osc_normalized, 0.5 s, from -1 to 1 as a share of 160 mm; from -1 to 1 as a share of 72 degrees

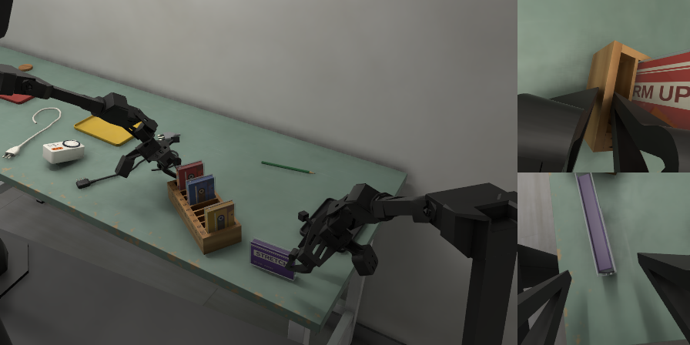R 346 -132 869, 3 52 -86, 100 -6 0, 66. L 502 241 850, 15 -54 -83, -60 -71 36, 13. Camera -352 -336 1603, 75 32 -58, 40 -92 2

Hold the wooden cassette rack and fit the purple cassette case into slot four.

[0.012, 0.009, -0.007, -0.002, 0.004, 0.005, 0.81, 0.000, 0.000, 0.000, 0.000, 0.000, 0.000, 0.91]
